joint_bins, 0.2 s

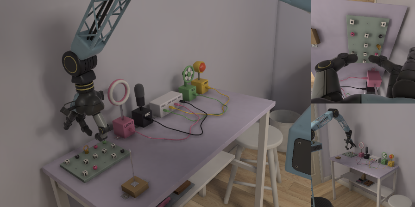R joints -9 62 1 76 -2 41 11, 856 130 107, 2 0 -100, 100 -1 2, 27, tips 0 -26 158, 30 125 157, 0 24 160, -30 124 157. Torso joints 638. Camera 45 647 625, 63 -66 -40, -75 -66 -9

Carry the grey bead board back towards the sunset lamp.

127 131 128 124 129 131 130 46 128 128 128 128 128 128 128 128 128 128 128 128 128
